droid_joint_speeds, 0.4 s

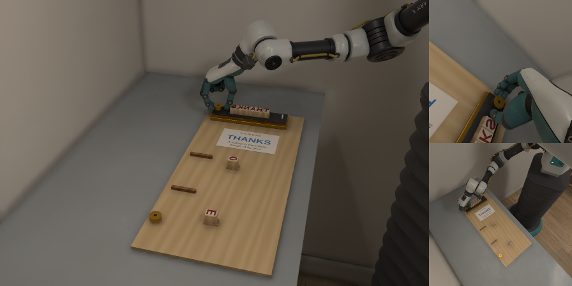R joints 1 46 91 27 -59 31, 445 -532 45, -1 -1 -100, 90 -43 -1, 28, tips 15 26 124, 24 68 126, 6 68 125, -10 41 64, -22 39 57. Torso joints 398. Base. Camera 774 592 654, -23 -81 -53, -96 26 1

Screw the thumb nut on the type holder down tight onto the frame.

[0.17, 0.27, -0.32, 1.43, 0.08, -1.98, 0.71, 0.000, 0.000, 0.000, 0.000, 0.000, 0.000, 0.000, 0.000, 0.000, 0.000, 0.000, 0.003, 0.000, 0.000, 0.000, 0.000, 0.000, 0.000, 0.000]
